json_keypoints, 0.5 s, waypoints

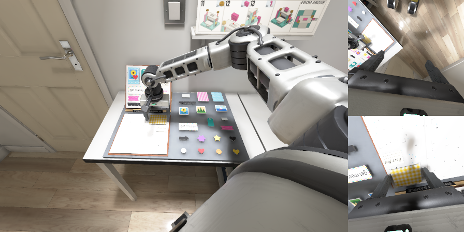R 487 -221 843, 0 0 -100, 60 80 0, 85. L 388 110 1228, 0 0 -100, 0 100 0, 110. Base. Head -35 46. Camera 106 -46 1287, 57 -40 -72, -57 -82 0
{"right": {"points": [486.6, -221.2, 962.8, 455.1, -263.1, 842.7, 518.2, -179.0, 842.9]}, "left": {"points": [388.1, 110.5, 1348.4, 388.2, 175.5, 1228.4, 388.3, 45.5, 1228.4]}, "base": [0.0, 0.0, 0.000], "head": [-0.610, 0.805]}

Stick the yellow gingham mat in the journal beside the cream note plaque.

{"right": {"points": [494.1, -226.5, 962.2, 474.0, -252.8, 842.2, 513.8, -199.8, 842.3]}, "left": {"points": [388.3, 110.4, 1348.3, 388.3, 175.4, 1228.3, 388.5, 45.4, 1228.3]}, "base": [-0.1, 0.1, 0.000]}
